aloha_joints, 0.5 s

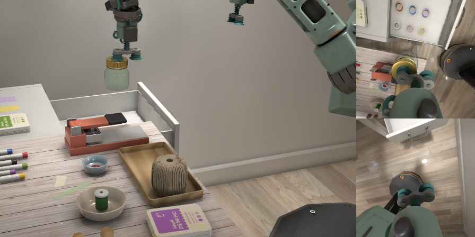R joints 141 11 69 99 60 -47 141, 459 -11 339, 0 14 -99, 70 -71 -10, 40. L joints 141 4 -28 72 -36 -65 141, 612 399 324, 2 1 -100, -75 -67 -2, 0. Torso joints 441. Camera -75 1671 824, 36 -84 -42, -92 -40 2
[2.457, 0.076, -0.493, 1.261, -0.630, -1.138, 2.453, 0.00, 2.453, 0.196, 1.199, 1.728, 1.048, -0.821, 2.453, 1.00, 0.441]

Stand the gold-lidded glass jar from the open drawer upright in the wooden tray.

[2.565, 0.106, -0.722, 1.468, -0.674, -1.088, 2.229, 0.00, 2.454, 0.197, 1.199, 1.730, 1.048, -0.819, 2.454, 1.00, 0.441]
